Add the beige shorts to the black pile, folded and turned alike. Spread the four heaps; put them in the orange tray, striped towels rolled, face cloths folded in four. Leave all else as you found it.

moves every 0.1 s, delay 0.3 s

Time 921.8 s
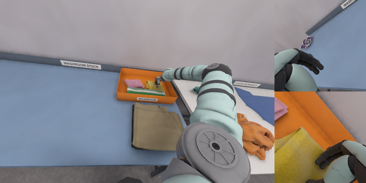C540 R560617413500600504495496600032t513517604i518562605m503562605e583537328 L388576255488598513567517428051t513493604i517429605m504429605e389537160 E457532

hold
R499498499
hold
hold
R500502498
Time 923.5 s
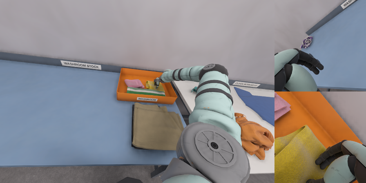C540 R560620414500600504495496600031t512518604i517561605m503561605e582538330 L387576255488598513567517428051t513493604i517429605m504429605e389537161 E457532

R501505512t501501500m500503501
R501505511t501502500
R501505508t502503500i500504500m500504501
hold
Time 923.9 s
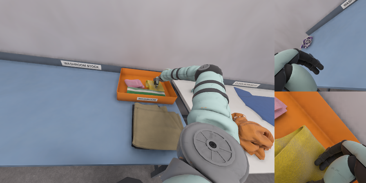C540 R559620418500600504495496600032t512514605i518559605m503559605e579540332 L387576255488598513567517428051t513493604i517429605m504429605e389537161 E457532

Rt502503500i500505500m500504501
Rt501503499m500504501
Rt501503500m500504501
R501504503t501503500i500504501
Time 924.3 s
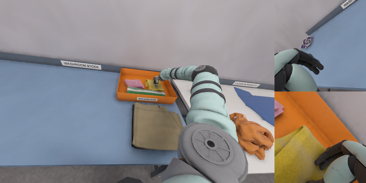C540 R559620421500600504495496600032t513516605i518560605m504560605e577542333 L387576255488598513567517428051t513493604i517429605m504429605e389537161 E457532

R501502506501500500500
R502502508t501502500i500503500
R502502508501500500500i500502500
R501501508
R500501509i500501500
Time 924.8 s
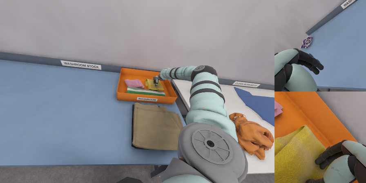C540 R559619422500600505495495600032t513518604i518563606m504562605e576543334 L387576255488598513567517428051t513493604i517429605m504429605e389537161 E457532

R500502510501500500500t500499500
R500502510m500501500
R501502510501500500500i500501500
R500502510i500500501m499500500
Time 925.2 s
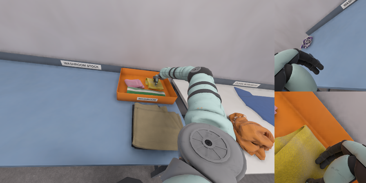C540 R559619425500600505495495600032t513519604i518563605m504563606e574545335 L388576255488598513567517428051t513493604i517429605m504429605e389537160 E457532

R500501510t499500500i500500501
R500502509501500500500i500499500
Rt499499500i500500499
hold
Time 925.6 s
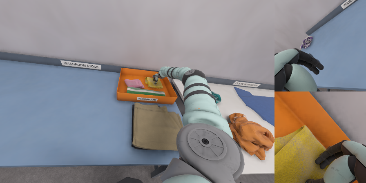C540 R559619430500600506495494600032t513518604i518562605m503562605e570550337 L388576255488598513567517428051t513493604i517429605m504429605e389537160 E457532

Ri500501500m501501501
hold
R500500500
R499489499
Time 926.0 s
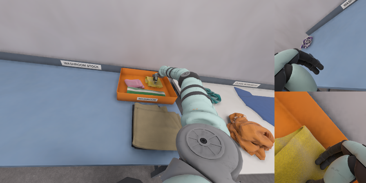C540 R559619432500600507496493600032t513517604i518561605m503562605e568553337 L388576255488598513567517428051t513493604i517429605m504429605e389537160 E457532

R497478497
R488479493500497500500
R478487490500495500500m500499499e498484500
R474491489500494500500e496487501
R474491490499494500500
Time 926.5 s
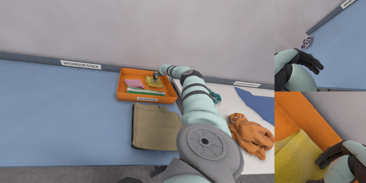C541 R559615432500600507496493600033t512517604i518562605m504562606e569549336 L388576255488598513567517428051t513493604i517429605m504429605e389537159 E457532

R475492490499495500500
R474492490500495500500
R474492490500494500500
R474493489499494500500
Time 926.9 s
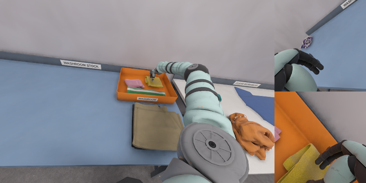C541 R548610428499600506487494599033t512517604i518562605m504561605e570542335 L388575255488598513567517428051t513493604i517429605m504429605e389537160 E457532

R473497488499495500500
R472501487499495500500
R471503487499495500500
R471504487499496500500
